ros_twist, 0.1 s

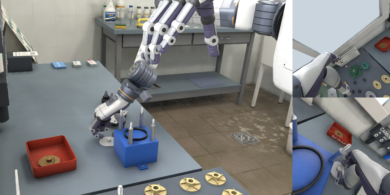R 566 -285 13, 0 0 -100, 100 -8 0, 13, tips 17 27 107, 17 67 108, 7 44 74, -10 40 66, -21 39 60. L 572 116 391, 0 0 -100, -100 0 0, 96, tips 15 12 123, 21 -106 124, 4 -106 125, -13 -107 122, -28 -104 102. Base. Camera 819 528 505, -39 -84 -38, -92 39 6

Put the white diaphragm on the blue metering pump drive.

right_twist: {linear: {x: 0.005, y: -0.005, z: -0.029}, angular: {x: 0.00, y: 0.00, z: 0.00}}
right_gripper: {position: 0.013}
right_thumb: {thumb_x: 0.000, thumb_y: 0.000, thumb_z: 0.000}
right_index: {index_x: 0.000, index_y: 0.000, index_z: 0.000}
right_middle: {middle_x: 0.000, middle_y: 0.000, middle_z: 0.000}
right_ring: {ring_x: 0.000, ring_y: 0.000, ring_z: 0.000}
right_little: {little_x: 0.000, little_y: 0.000, little_z: 0.000}
left_twist: {linear: {x: 0.000, y: 0.000, z: 0.000}, angular: {x: 0.00, y: 0.00, z: 0.00}}
left_gripper: {position: 0.096}
left_thumb: {thumb_x: 0.000, thumb_y: 0.000, thumb_z: 0.000}
left_index: {index_x: 0.000, index_y: 0.000, index_z: 0.000}
left_middle: {middle_x: 0.000, middle_y: 0.000, middle_z: 0.000}
left_ring: {ring_x: 0.000, ring_y: 0.000, ring_z: 0.000}
left_little: {little_x: 0.000, little_y: 0.000, little_z: 0.000}
cmd_vel: {linear: {x: 0.000, y: 0.000}, angular: {z: 0.00}}
